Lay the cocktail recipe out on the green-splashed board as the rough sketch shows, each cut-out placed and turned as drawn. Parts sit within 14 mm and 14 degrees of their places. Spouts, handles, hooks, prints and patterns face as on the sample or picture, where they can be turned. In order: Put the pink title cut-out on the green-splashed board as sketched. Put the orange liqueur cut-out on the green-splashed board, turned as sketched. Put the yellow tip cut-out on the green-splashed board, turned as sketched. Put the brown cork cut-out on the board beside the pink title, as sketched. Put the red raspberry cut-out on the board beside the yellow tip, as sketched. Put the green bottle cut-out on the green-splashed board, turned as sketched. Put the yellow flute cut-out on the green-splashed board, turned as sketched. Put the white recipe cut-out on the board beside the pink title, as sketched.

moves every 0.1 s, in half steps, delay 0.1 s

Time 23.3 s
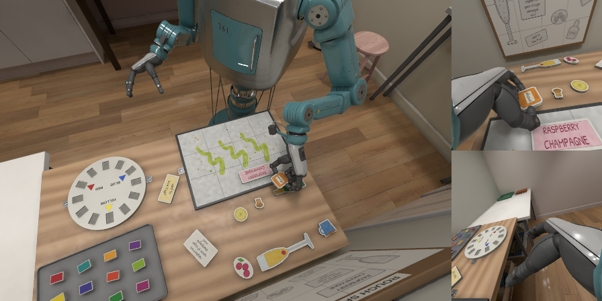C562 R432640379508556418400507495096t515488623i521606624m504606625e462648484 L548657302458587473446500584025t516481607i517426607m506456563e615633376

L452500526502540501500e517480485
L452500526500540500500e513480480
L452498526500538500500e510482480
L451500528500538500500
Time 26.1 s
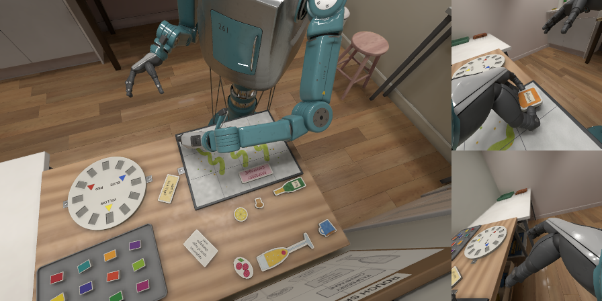C562 R432640379508556418400507495096t515488623i521606624m504606625e462647484 L476663344495586550599500511025t516481607i517426607m506455563e570626343

L497522500500502500500
L501518498
L500510500
L499502502
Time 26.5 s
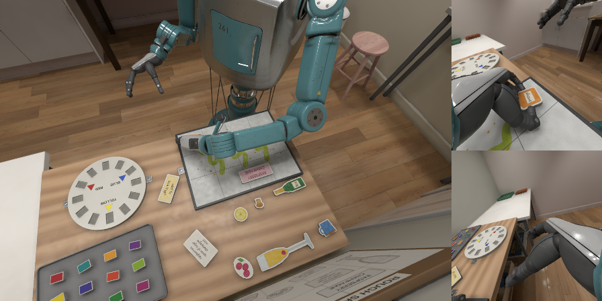C562 R432640379508556418400507495096t515488623i521606624m504606625e462647484 L476669344497586550600499506025t516481607i517425608m506456563e568627344

L499502502
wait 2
Lt500497499i500503499
L500500500t500501500i500501500
L500496500t499501500i500499500
L500494500t498502501i500498500
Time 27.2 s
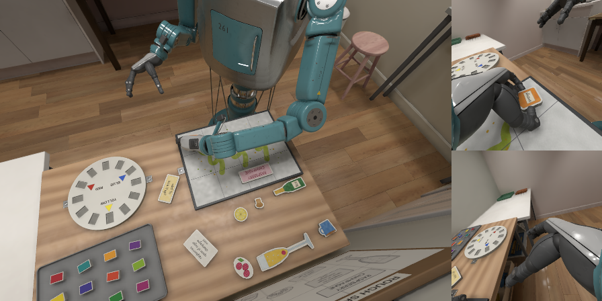C562 R432640379508556418400507495096t515488623i521606624m504606625e462647484 L475669344497586550600500507025t516481607i517426607m506456563e568627345

L500492500t498502501i500498500
L500490500t500503502i500497500
L501482498t500505504i499495505m500501504
L500470497m500502507
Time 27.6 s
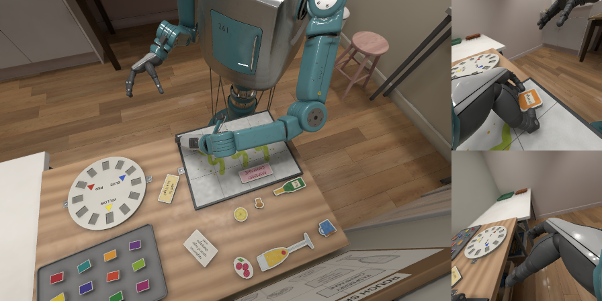C562 R432640379508556418400507495096t515488623i521606624m504606625e462647484 L475667344497586550600500507029t515484608i517423607m506456563e568627344

L495462491490502500500t500503503i499497504m500501509
L489460481478506498500t500502502i499499502
L485470471471508498500m500499505
L481484462467508500500
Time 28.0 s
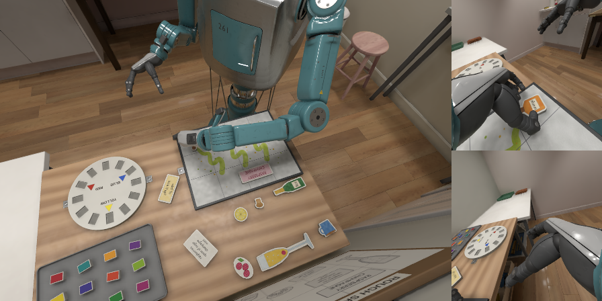C562 R432640379508556418400507495096t515488623i521606624m504606625e462647484 L475660342498590543600500505036t515488612i515418613m506457571e567623341

L479494458464510500500
L477498457464510500500
L479498456463508502500
L479498456463508502500
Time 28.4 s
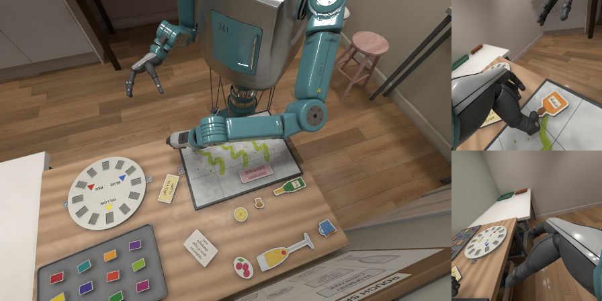C562 R432640379508556418400507495096t515488623i521606624m504606625e462647484 L470658332501598519600500498037t515489613i515418613m506456574e563619338

L479500456463510502500
L477500454463510502500
L479502456464508505500
L479500456464508505500
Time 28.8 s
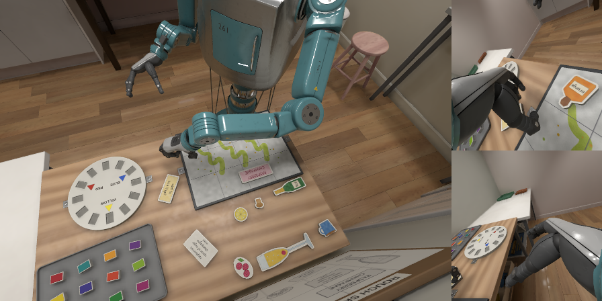C562 R432640379508556418400507495096t515488623i521606624m504606625e462647484 L466658321500600492600499491037t515489613i515418613m506456574e559616337

L480502457464510505500
L479502456464510505500
L480502457465508506500
L483502459467508507500
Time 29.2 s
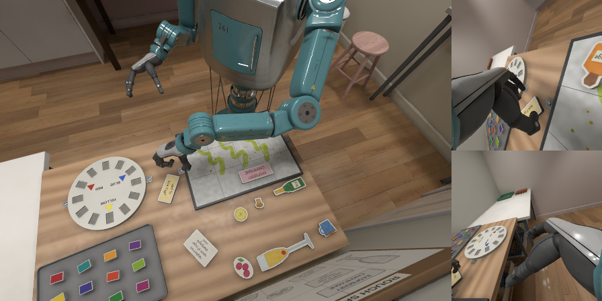C562 R432640379508556418400507495096t515488623i521606624m504606625e462647484 L461658311495594466599499484037t515489613i515418613m506456574e556615337

L487510467469508507500
L488514476476506504500
L493510487488504503500
hold
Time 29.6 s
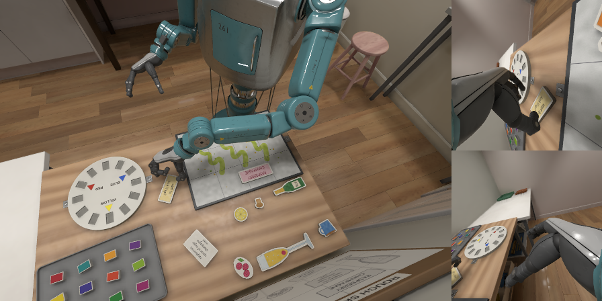C562 R432640379508556418400507495096t515488623i521606624m504606625e462647484 L457659303489584447598499479037t515489613i515418613m506456574e555616338

hold
hold
L501514488
L500526477
